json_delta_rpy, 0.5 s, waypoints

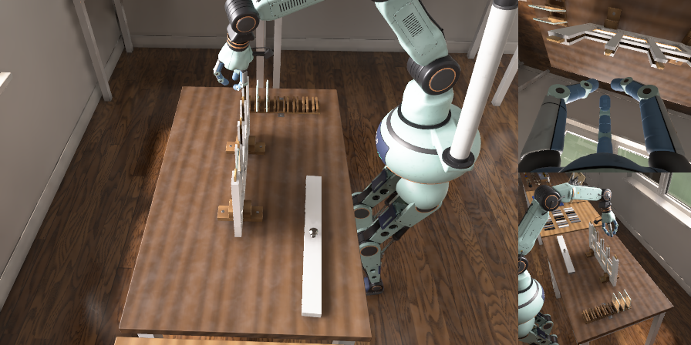R 585 58 342, 15 -25 -96, 38 91 -17, 22, tips 0 -19 147, 17 10 147, -16 10 146. Base. Camera 483 1149 1097, 1 -69 -72, -100 -2 0

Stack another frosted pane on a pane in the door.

{"arm": {"position": {"x": -21.8, "y": -157.8, "z": -0.5}, "rotation": {"roll": -1.7, "pitch": 1.1, "yaw": -7.6}, "thumb": {"thumb_x": 0.0, "thumb_y": -0.3, "thumb_z": -0.1}, "index": {"index_x": 0.0, "index_y": -0.1, "index_z": 0.0}, "middle": {"middle_x": -0.1, "middle_y": 0.0, "middle_z": 0.0}}, "base": {"forward": 0.0, "left": 0.2, "turn_left": 0.0}}
